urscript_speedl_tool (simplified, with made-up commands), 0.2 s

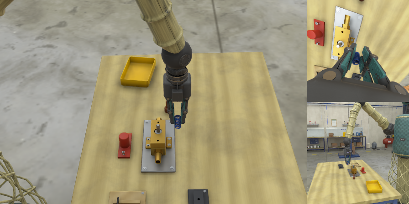R 35 891 981, 0 100 0, 100 0 -3, 20. Base. Camera 1026, -3 65 76, 100 5 0

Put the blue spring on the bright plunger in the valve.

speedl(in_tool([0.029, -0.178, -0.103, 0.00, 0.00, 0.00]), a=5)
rq_move(220)
set_base([0.000, 0.000, 0.00])
